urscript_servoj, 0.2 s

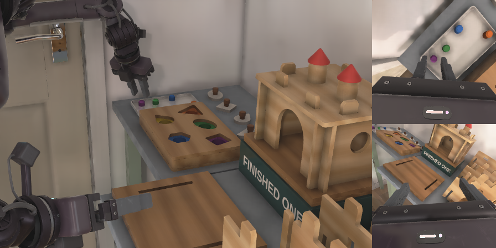R joints 11 86 -47 136 -1 8 -150, 391 -86 188, 44 85 -30, 85 -30 43, 110. L joints -57 41 64 104 -73 -39 -55, 195 659 49, 11 37 -92, 96 -27 1, 30. Torso joints 721. Base. Camera 631 -692 629, -20 88 -43, 97 22 1
servoj([0.1975, 1.5010, -0.8278, 2.3822, -0.0191, 0.1476, -2.6142]) # right
rq_move(0) # right
servoj([-0.9913, 0.7142, 1.1201, 1.8172, -1.2714, -0.6793, -0.9675]) # left
rq_move(186) # left
set_torso([0.721])
set_base([0.000, 0.000, 0.0000])

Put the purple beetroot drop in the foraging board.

servoj([0.1980, 1.5019, -0.8271, 2.3828, -0.0194, 0.1476, -2.6128]) # right
servoj([-0.9340, 0.6946, 1.0945, 1.7792, -1.2538, -0.7103, -1.0304]) # left
set_base([0.000, 0.000, 0.0001])
